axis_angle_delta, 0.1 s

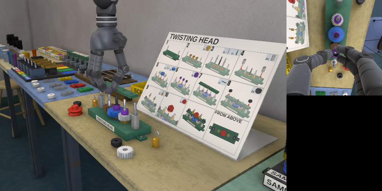R 602 74 111, 0 -1 -100, -99 -15 0, 10, tips 0 -16 176, 15 15 178, -15 18 178. Base. Camera 316 -657 334, 46 83 -31, 88 -48 0

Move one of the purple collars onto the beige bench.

position: 0.1 0.5 2.7; rotation: -0.72 0.70 0.02 0.2; gripper: 0.0; thumb: 0.0 0.9 -0.4; index: 0.0 -0.6 -0.2; middle: 0.0 -0.8 -0.3
base: 0.0 0.0 0.0
